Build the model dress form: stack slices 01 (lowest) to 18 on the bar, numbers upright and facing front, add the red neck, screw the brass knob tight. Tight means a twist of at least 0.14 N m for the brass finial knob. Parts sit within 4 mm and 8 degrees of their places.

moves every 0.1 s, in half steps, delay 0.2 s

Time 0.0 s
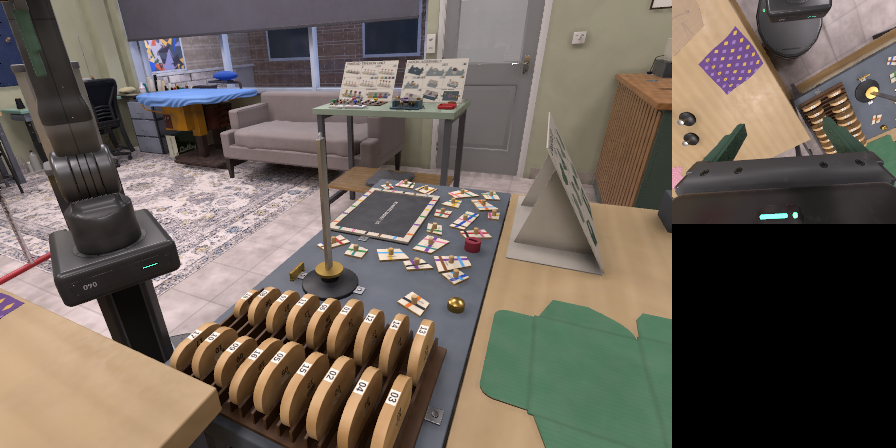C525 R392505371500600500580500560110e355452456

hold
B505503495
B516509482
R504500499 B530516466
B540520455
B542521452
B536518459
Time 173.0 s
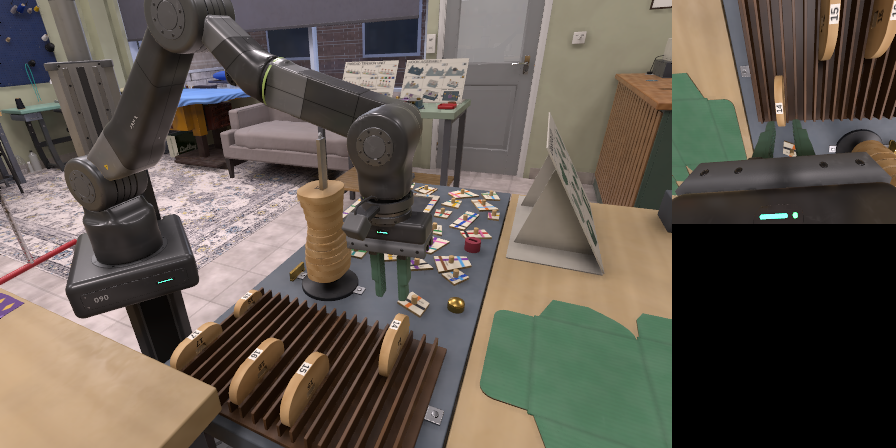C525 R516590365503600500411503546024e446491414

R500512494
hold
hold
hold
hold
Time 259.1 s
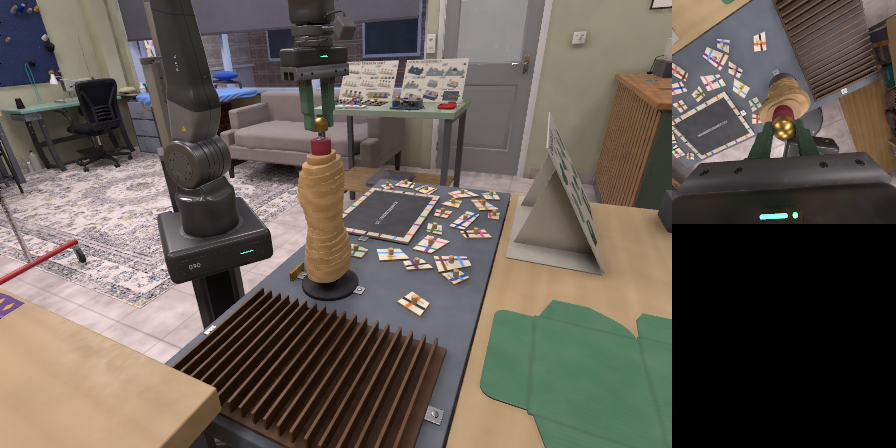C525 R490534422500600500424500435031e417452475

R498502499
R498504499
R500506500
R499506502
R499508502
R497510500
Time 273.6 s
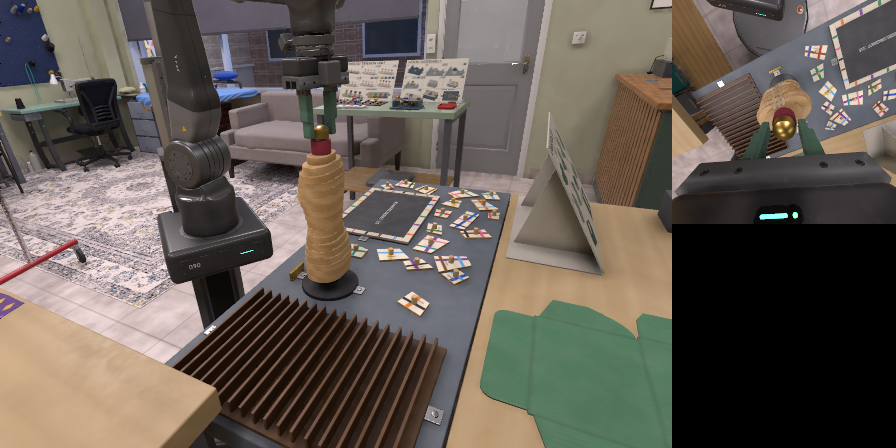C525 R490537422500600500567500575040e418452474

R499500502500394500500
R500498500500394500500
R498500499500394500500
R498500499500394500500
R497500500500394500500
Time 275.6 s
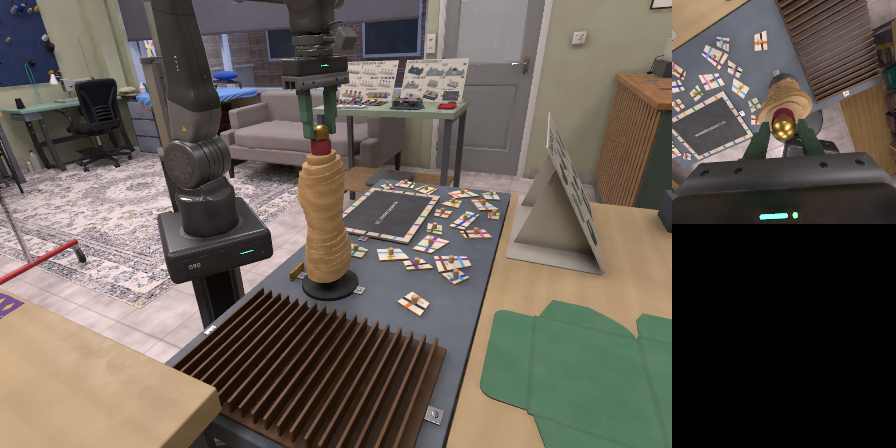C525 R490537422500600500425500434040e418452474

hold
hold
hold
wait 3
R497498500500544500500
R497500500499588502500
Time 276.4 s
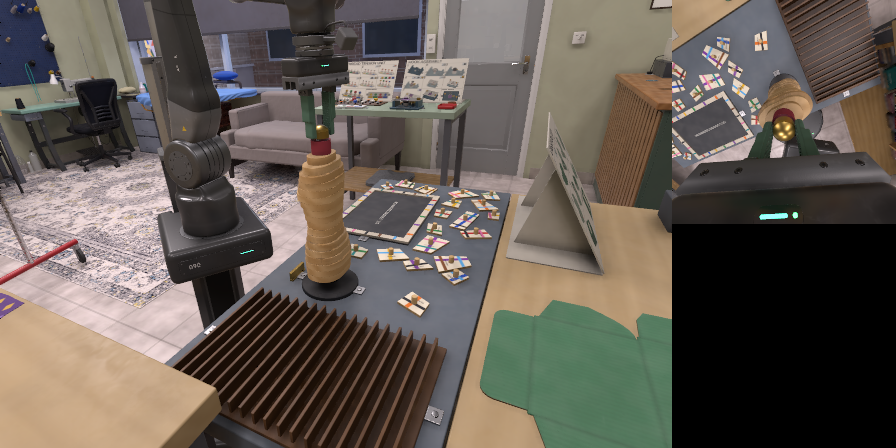C525 R490537422500600500425501434031e418452474

R497500500499604502500
R497500500500604500500
R499500502500606500500
R499500502499606502500
R499500502500606500500
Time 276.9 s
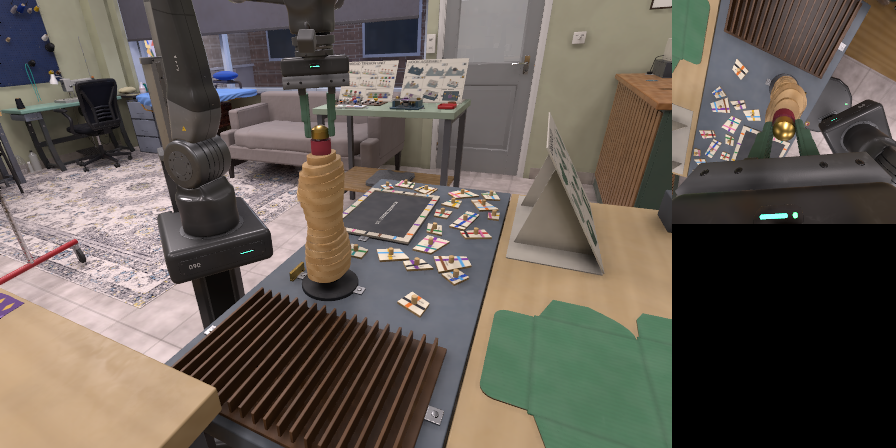C525 R490537422501600500400501507031e418452474

R500500500500606500500
R500500500500606500500
R500500500500606500500
R500500500500606500500
R500500500500606500500
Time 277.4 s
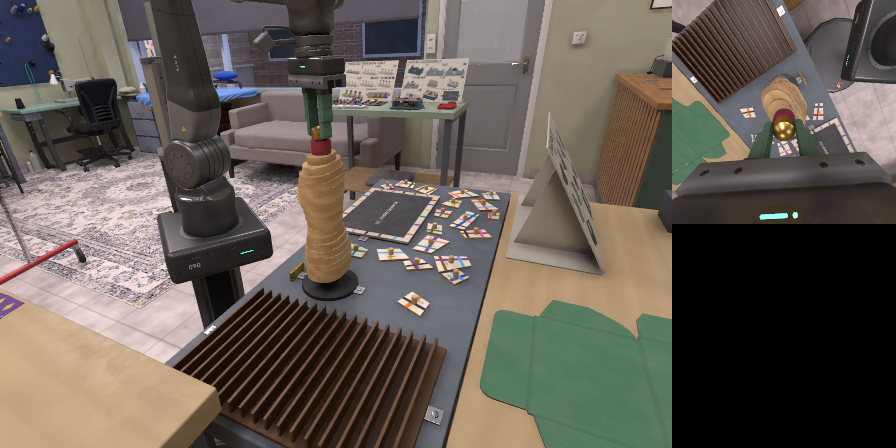C525 R490537422500600500451501587031e418452474

R500500500500606500500
R501500498500606500500
R501500498500606500500
R501500498500606500500
R500500497500606500500
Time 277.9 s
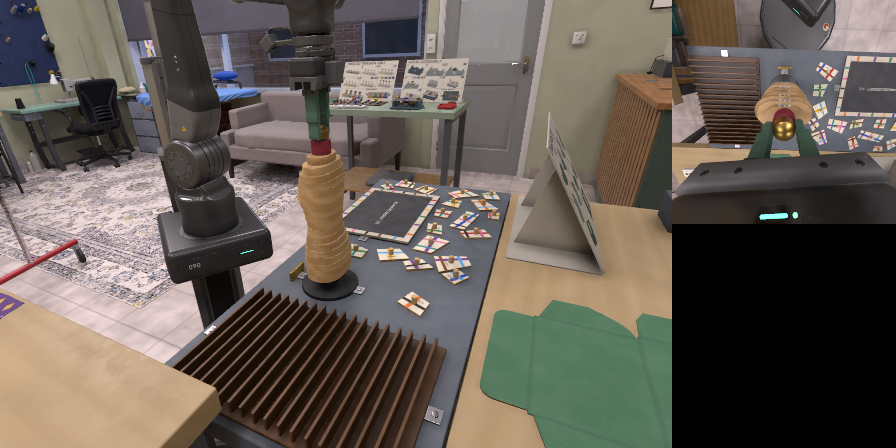C525 R490537422500600500545500590031e418452474

R500500497500606500500
R500500497500606500500
R500500497500606500500
R500500497499606502500
R500500497499606502500
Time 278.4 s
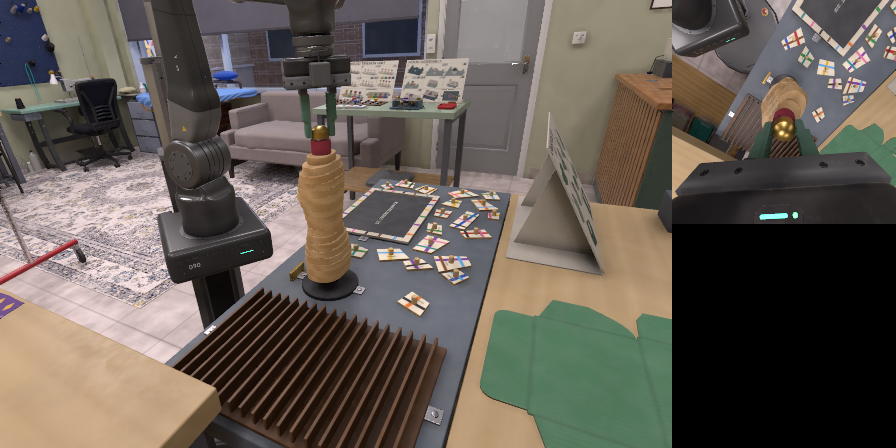C525 R490537422500600500599500513031e418452474

R497500497500606500500
R497500497500608500500
R497500497499608502500
R497500497499606502500
R497500497499606502500
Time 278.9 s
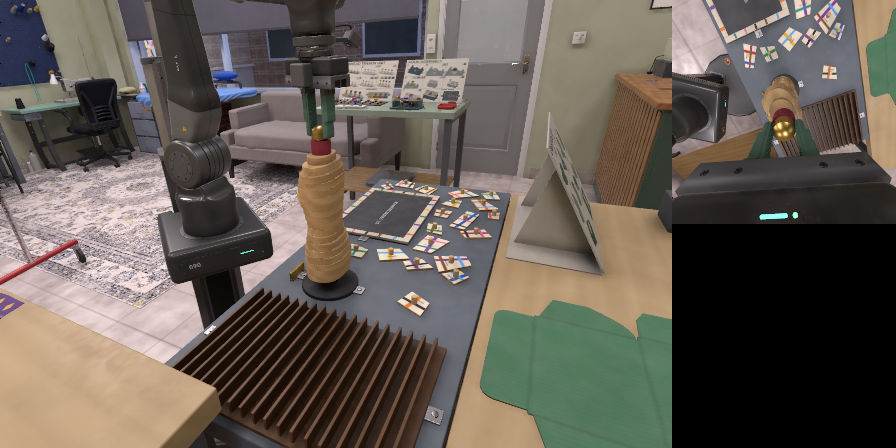C525 R490537422500600500566500424031e418452474

R497500497500598500500
R497500497500562500500
R496500499500524500500
hold
hold
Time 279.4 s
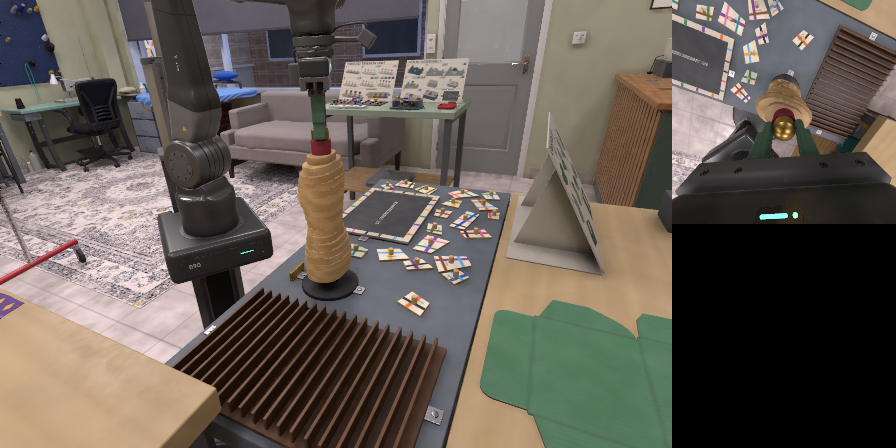C525 R490538422500600500495500400031e418452474

R497500500500500500500
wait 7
R497500500500500500510
R497500500500500500509
hold
hold
R500498500
hold
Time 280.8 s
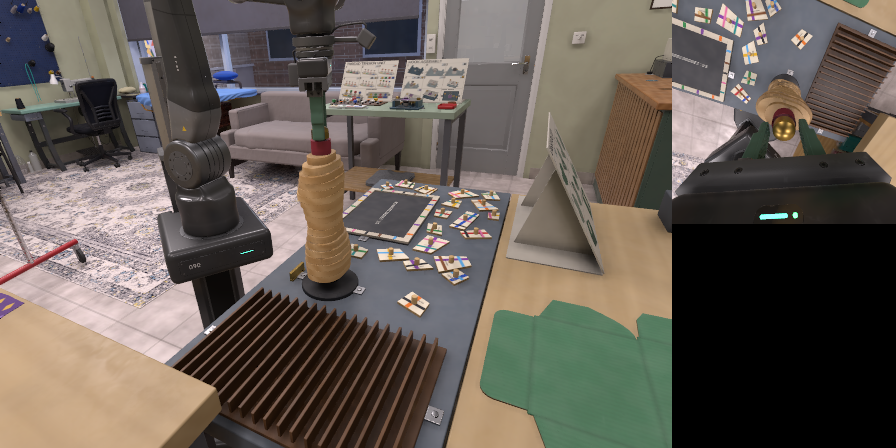C525 R490538422500600500494500400041e418452474

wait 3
R497500500500454500500
R497500500500412500500
R497500500500394500500
R498500499500394500500
R498500499500394500500
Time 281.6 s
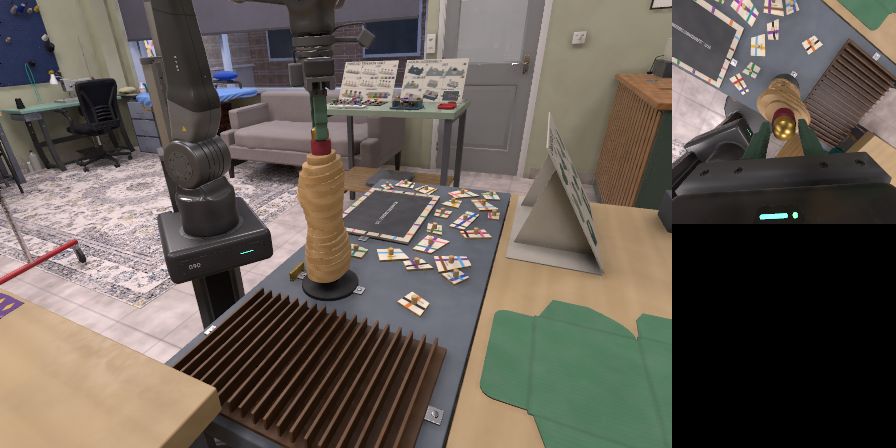C525 R490538422500600500525500403040e418452474

R500500500500394500500
R499498502500394500500
R497498500500394500500
R498500499500394500500
R500500500500394500500
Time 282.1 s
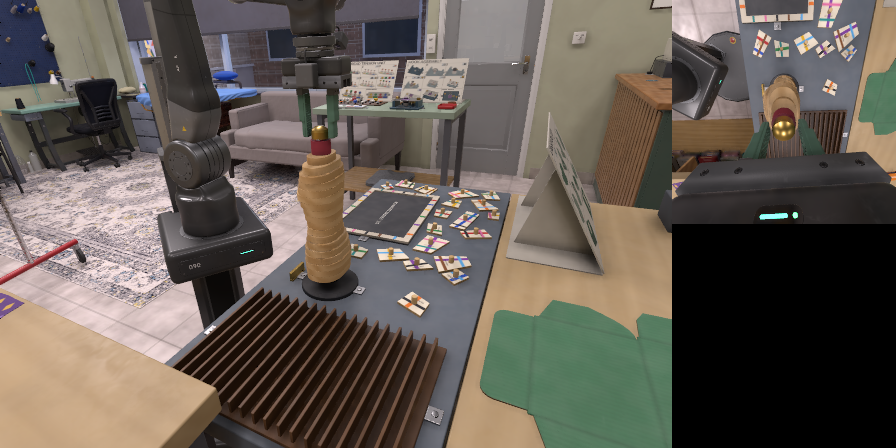C525 R490538422500600500597500477040e418452474

R500500500502394501500
R497498500500394500500
R497500500500394500500
R497500500500394500500
R500500500500394500500
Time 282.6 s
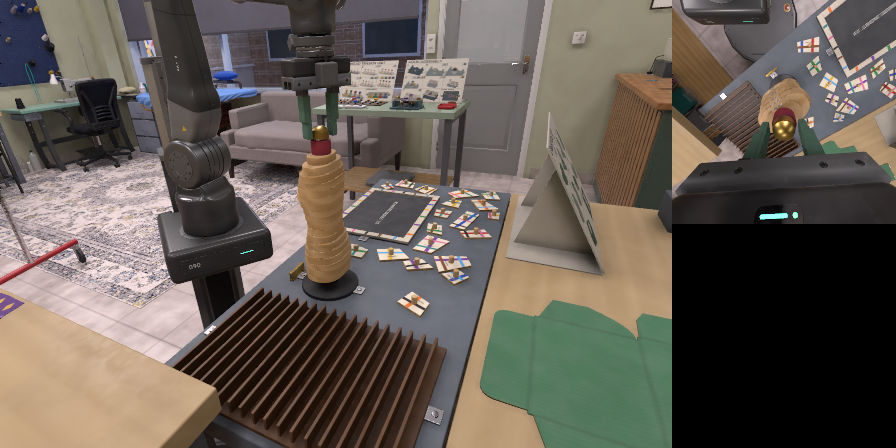C525 R490538422500600500580500561040e418452474

R500498500500394500500
R499498502500394500500
R497500500500394500500
R498500499500394500500
R500500500500394500500
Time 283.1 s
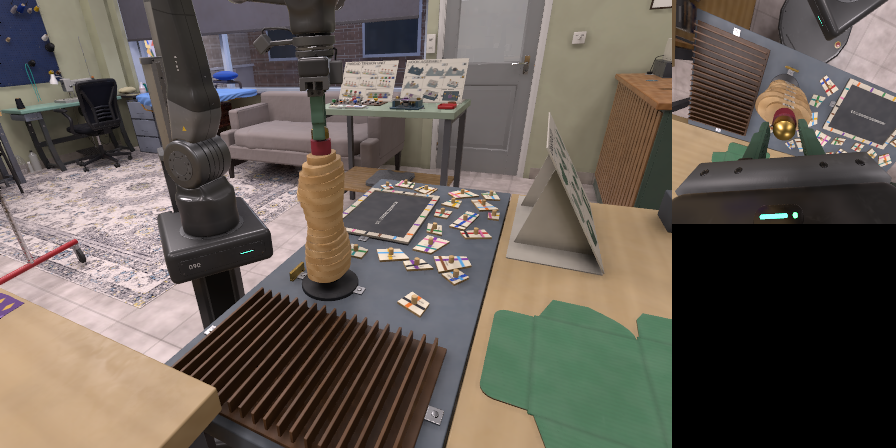C525 R490538422500600500484500599040e418452475

R500500500500394500500
R499500502500394500500
R497498500500394500500
R497498500500394500500
R498500499500394500500
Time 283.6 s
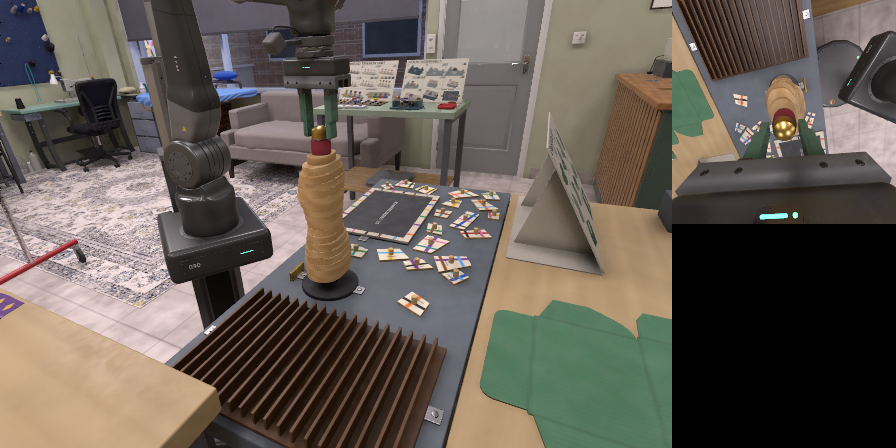C525 R490538422500600500409500542040e418452474

R500500500500394500500
R500500500500394500500
R499498502500402500500
R497498500500438500500
R498500499501476498500
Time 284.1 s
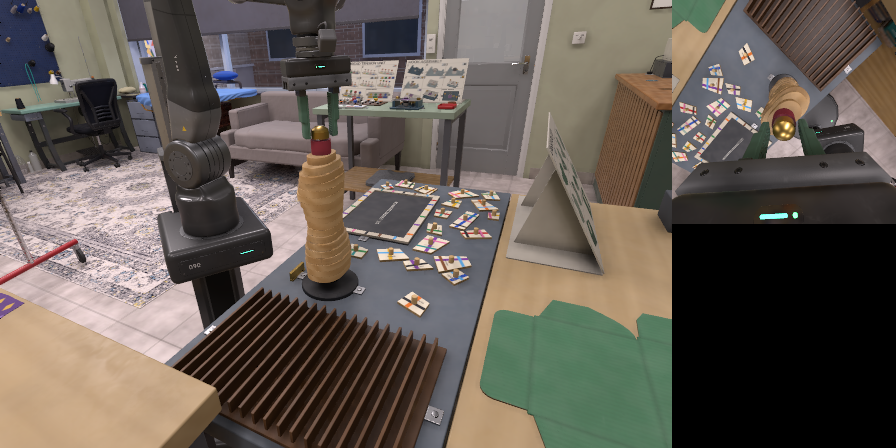C525 R490538422500600500414500448040e418452474

R498500499
hold
R499498502500502500460
hold
hold
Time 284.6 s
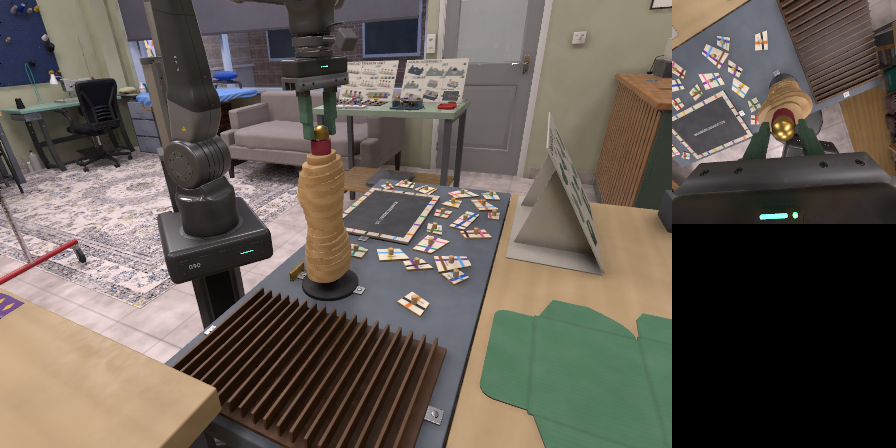C525 R490538422501600500426501433040e418452474

hold
hold
hold
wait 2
R498500499500542500500
R498500499500586500500
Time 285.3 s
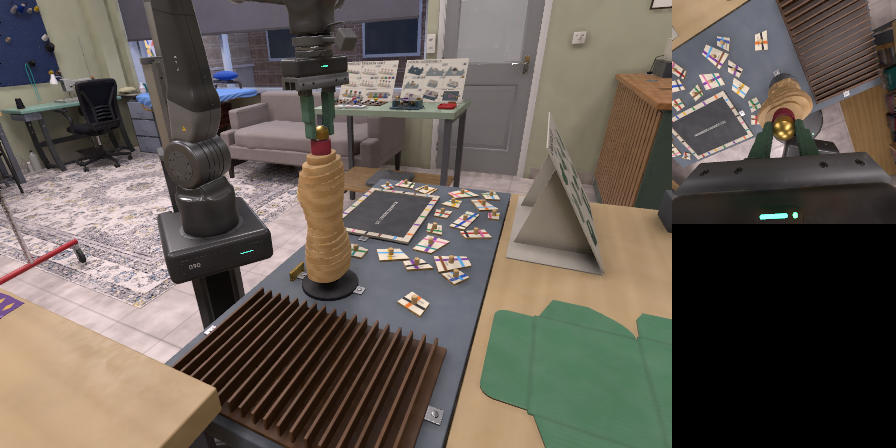C525 R490538422500600500425501433031e418452474

R498500499499604502500
R498500499499606502500
R498500499500606500500
R498500499500606500500
R498500499500606500500
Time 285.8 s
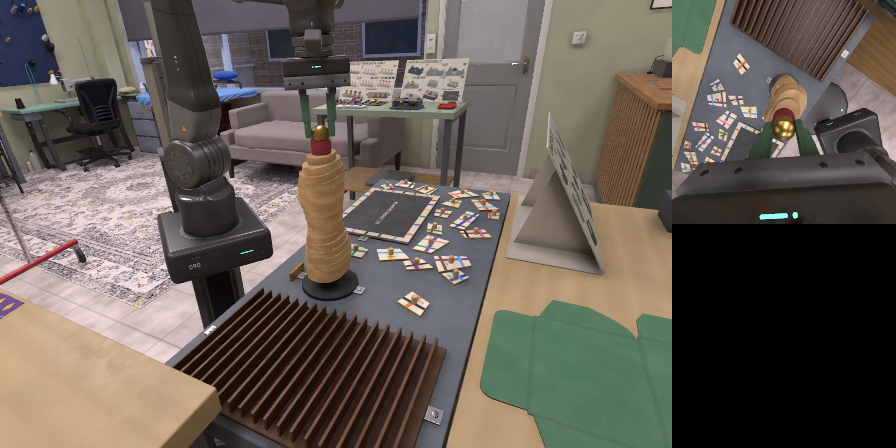C525 R490538422501600500400501507031e418452474

R498500499500606500500
R498500499500606500500
R498500499502606501500
R498500499502606501500
R498500499500606500500
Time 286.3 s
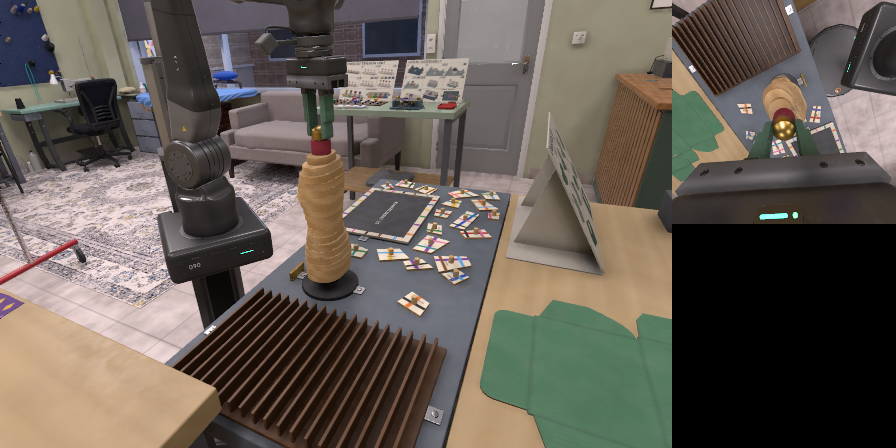C525 R490538422501600500450501586031e418452474

R498500499500606500500
R498500499500606500500
R498500499500606500500
R498500499500606500500
R498500499500606500500
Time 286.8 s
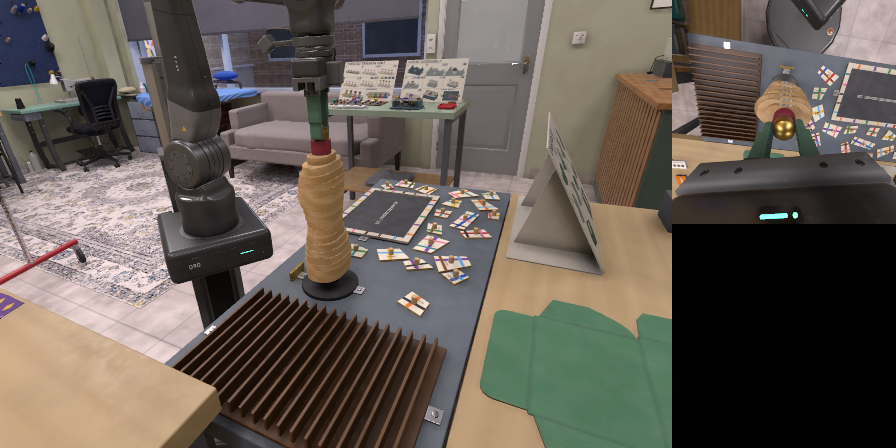C525 R490538422500600500535500594031e418452474

R498500499500606500500
R498500499500606500500
R498500499500606500500
R498500499500606500500
R498500499500606500500
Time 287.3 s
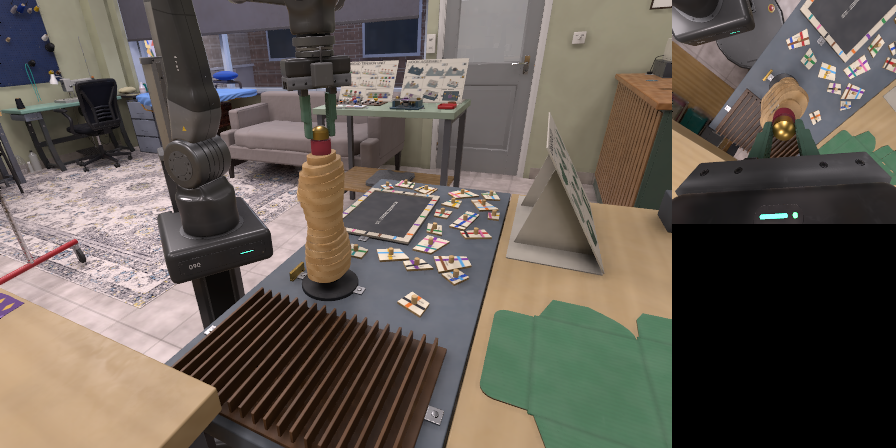C525 R490538422500600500597500523031e418452474

R498500499500606500500
R498500499500606500500
R498500499500606500500
R498502499500606500500
R498502499500606500500
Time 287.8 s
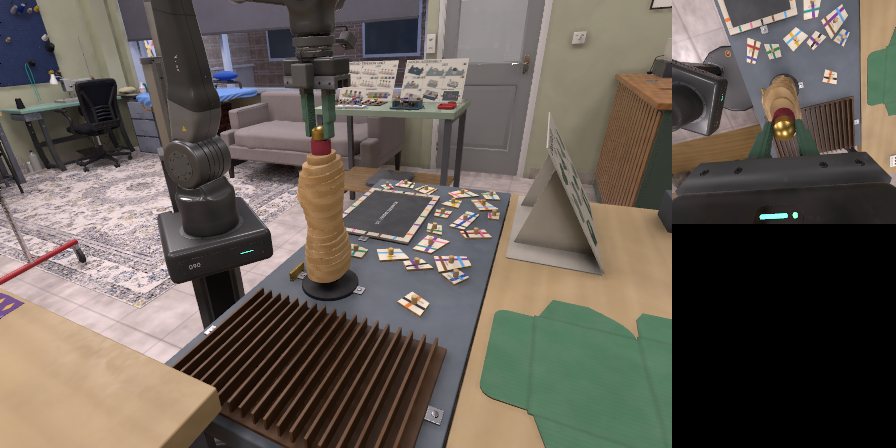C525 R490538422500600500574500432031e418452474

R498502499500600500500
R498502499500564500500
hold
hold
hold
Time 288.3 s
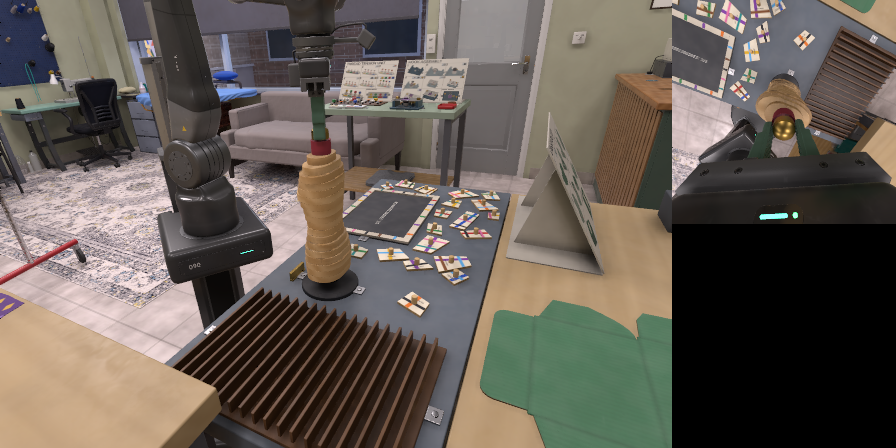C525 R490538422500600500496500400031e418452474

R498500499500500500500
hold
hold
hold
R498500499500500500500
hold
hold
hold
R498500499500500500510
R498500499500500500509
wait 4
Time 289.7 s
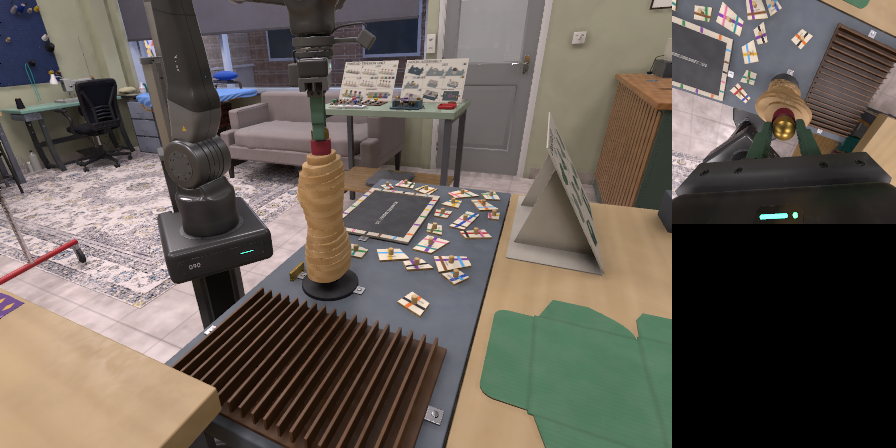C525 R490538422500600500495500400040e418452474

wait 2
R499500502500456500500
R499500502500412500500
R499500502500394500500
R498500499500394500500
R498500499502394501500
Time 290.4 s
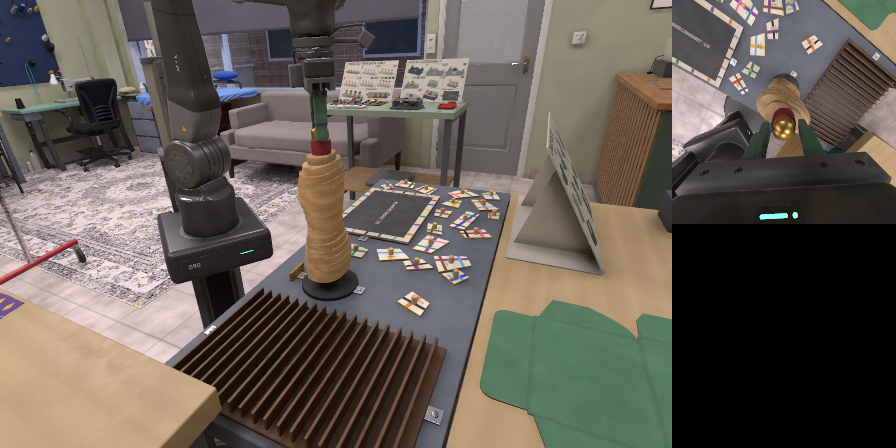C525 R490538422500600500526500403040e418452474

R498500499502394501500
R500500500501394498500
R499498502501394498500
R497498500500394500500
R498500499500394500500
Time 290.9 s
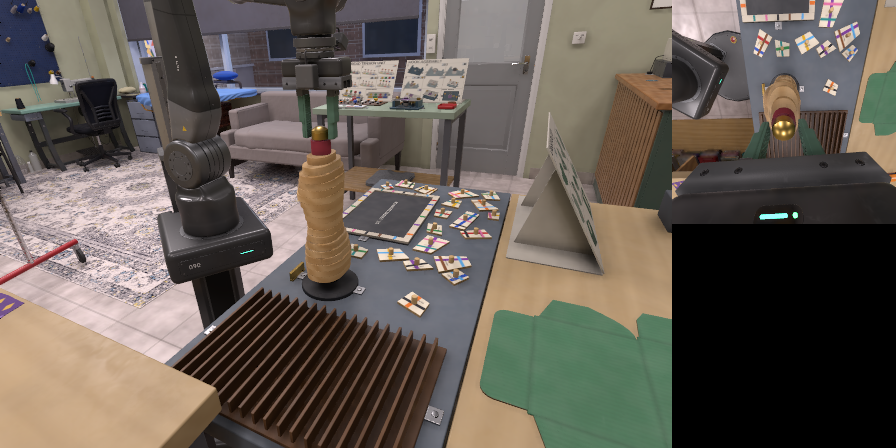C525 R490538422500600500597500477040e418452474

R500500500500394500500
R499500502500394500500
R499498502500394500500
R498498499500396500500
R498500499500396500500
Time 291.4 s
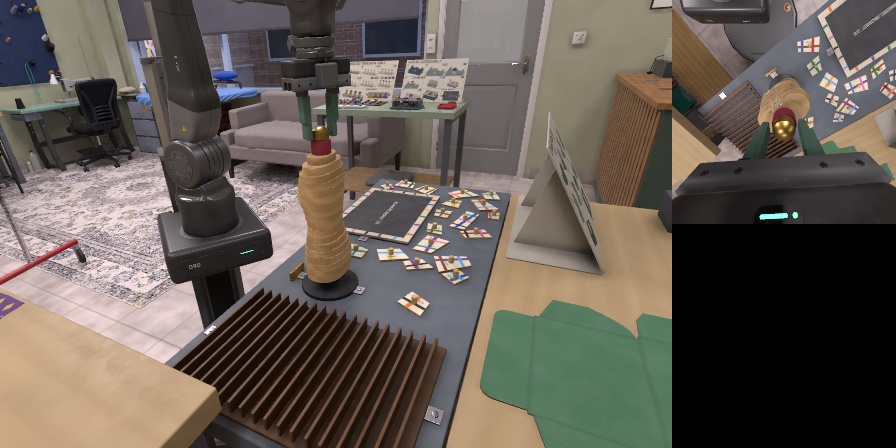C525 R490538422500600500579500561040e418452474

R497500500500394500500
R499500502500394500500
R500498500500394500500
R500500500500394500500
R497500500500394500500
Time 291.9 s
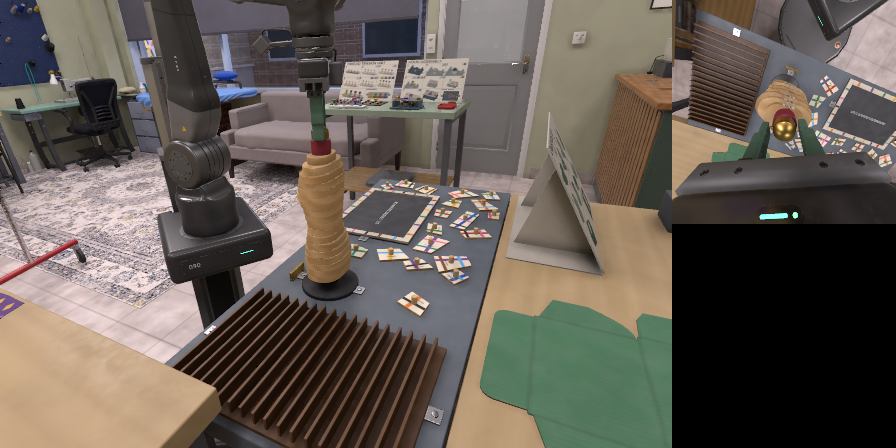C525 R490538422500600500494500600040e418452474

R497500500500394500500
R500498500500394500500
R500498500500394500500
R499500502500394500500
R497500500500394500500
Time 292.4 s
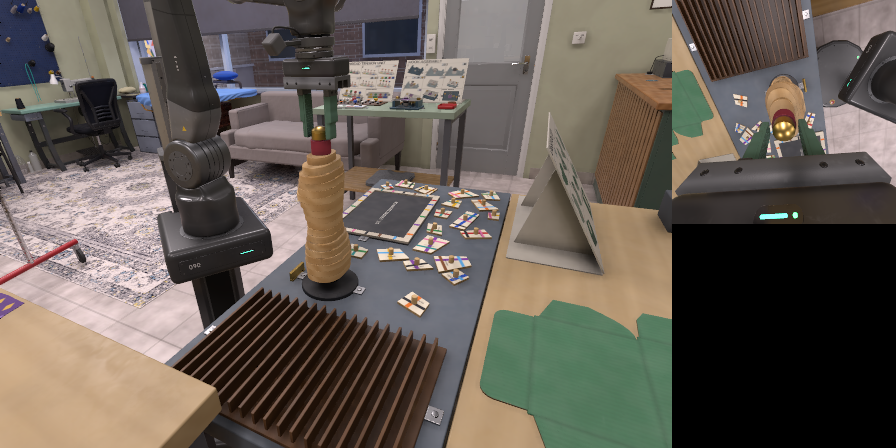C525 R490538422500600500409500542040e418452474

R498500499500394500500
R498500499501394498500
R500500500501402498500
R499498502500438500500
hold
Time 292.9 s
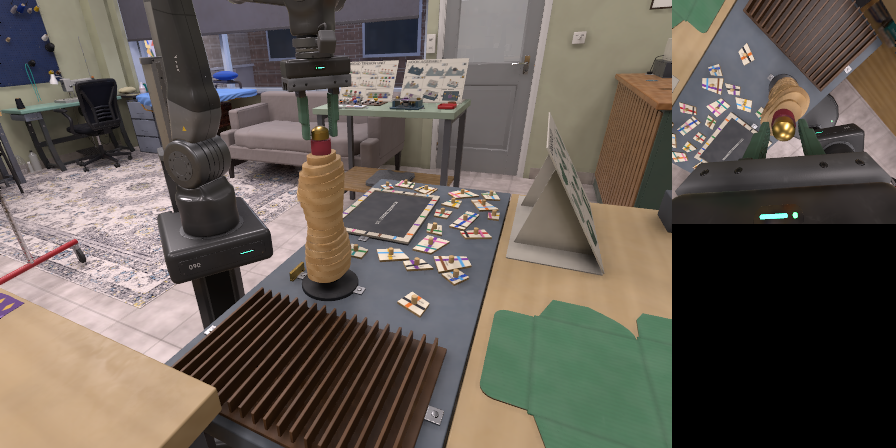C525 R490538422500600500410500456040e418452474

hold
hold
R498500499500500500460
hold
hold
hold
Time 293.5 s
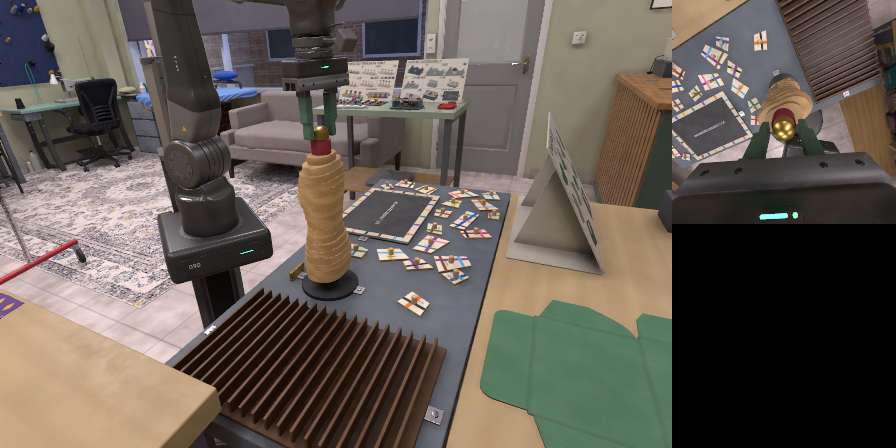C525 R490538422500600500425500434040e418452474

hold
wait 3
R497500500500544500500
R497500500500588500500
R497500500500606500500
R498500499500606500500
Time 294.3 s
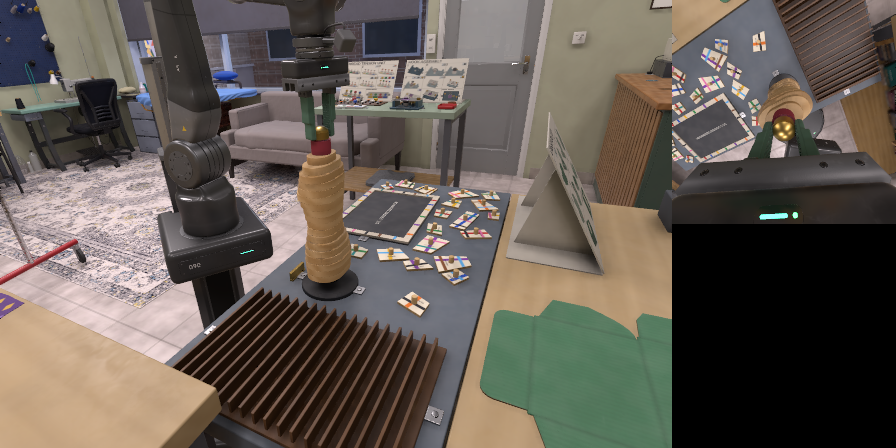C525 R490538422500600500418500443031e418452474

R498500499500606500500
R498500499500608500500
R498500499500608500500
R498500499500608500500
R498500499500606500500
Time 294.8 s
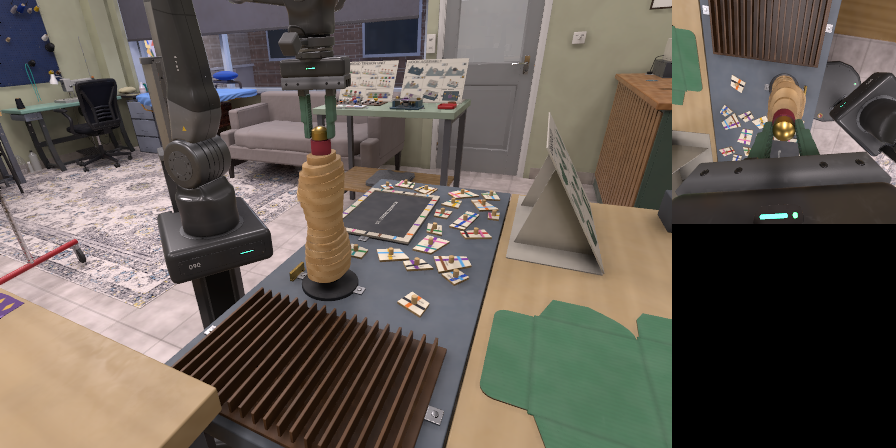C525 R490538422500600500411500546031e418452474

R498500499499606502500
R498500499499608502500
R498500499500608500500
R498500499500606500500
R498500499500606500500
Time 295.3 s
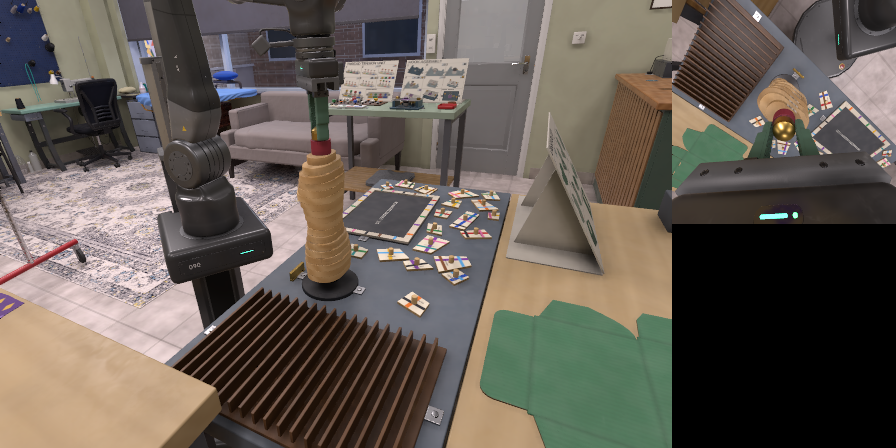C525 R490538422500600500480500598031e418452474

R498500499500608500500
R498500499500608500500
R498500499500606500500
R498500499500606500500
R498500499500596500500
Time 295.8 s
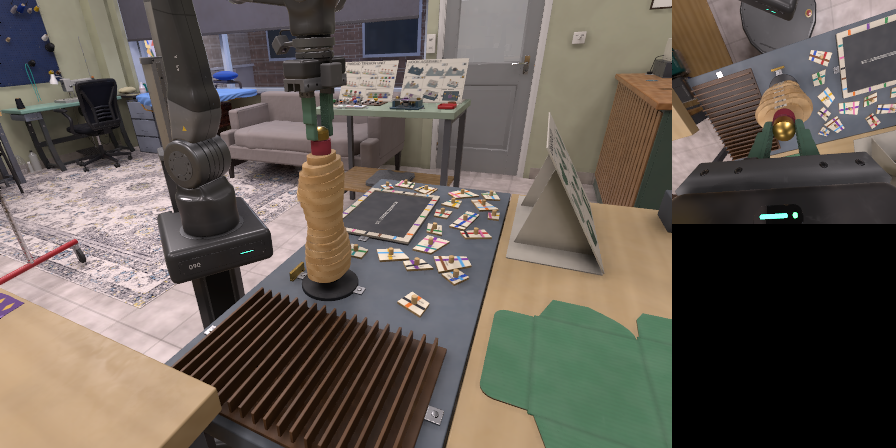C525 R490538422500600500577500564031e418452474

R498500499499582502500
R498500499499570502500
R498500499500558500500
R499500502500542500500
R499500502500530500500
